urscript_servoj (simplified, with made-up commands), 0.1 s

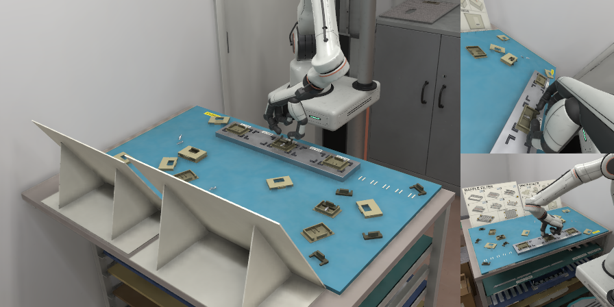R joints -41 16 112 -58 95 119, 455 180 56, 6 -2 -100, -5 -100 1, 13, tips 25 42 155, 25 91 156, 9 61 100, -14 58 87, -31 57 78. Torso joints 427. Base. Camera 1700 1137 904, -63 -60 -50, -66 75 -7
servoj([-0.7187, 0.2821, 1.9606, -1.0055, 1.6520, 2.0829])
rq_move(231)
set_thumb([0.025, 0.042, 0.155])
set_index([0.025, 0.091, 0.156])
set_middle([0.009, 0.061, 0.100])
set_ring([-0.014, 0.058, 0.087])
set_little([-0.031, 0.057, 0.078])
set_torso([0.427])
set_base([0.000, 0.000, 0.0000])

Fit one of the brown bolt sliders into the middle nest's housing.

servoj([-0.7199, 0.2557, 1.9450, -1.0226, 1.7020, 2.0416])
rq_move(230)
set_index([0.024, 0.091, 0.156])
set_middle([0.008, 0.062, 0.104])
set_ring([-0.013, 0.056, 0.092])
set_little([-0.030, 0.056, 0.084])
